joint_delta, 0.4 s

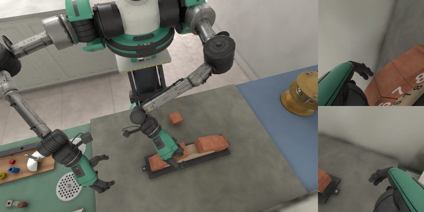R joints 103 71 -116 102 94 -36 37, 516 -262 139, -12 42 -90, 99 0 -13, 77, tips 15 1 124, 24 93 126, 7 93 126, -10 40 66, -21 39 60. L joints 95 2 -109 83 44 -100 67, 527 10 155, 9 66 -75, -100 7 -6, 77, tips 15 0 125, 24 -93 126, 7 -92 125, -10 -40 66, -22 -40 59. Torso joints 307. Base. Camera 651 -95 759, -49 13 -86, 28 96 -1

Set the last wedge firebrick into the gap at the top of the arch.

R500500500500501500499501t500500500m500500500r500500499l500500500 L545587577635544558412499t500501500i500500500m500500500r500500500l500500500 B500500500
